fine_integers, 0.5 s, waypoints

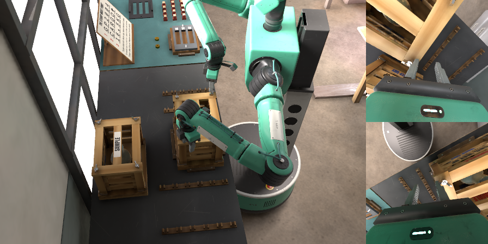R 293 135 214, 1 1 -100, 8 100 1, 45. L 370 482 214, 0 -1 -100, -59 80 0, 44. Base. Camera 272 1384 1472, 8 -63 -77, -99 -11 -2
29339,13534,21434,1303,31303,91,4467,37007,48223,21392,9818,-29787,72,4405,0,0,0

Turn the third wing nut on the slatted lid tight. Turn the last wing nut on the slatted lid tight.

26993,16223,21401,1257,31333,60,4449,40454,47748,21335,9851,-29784,36,4388,-23,12,-3
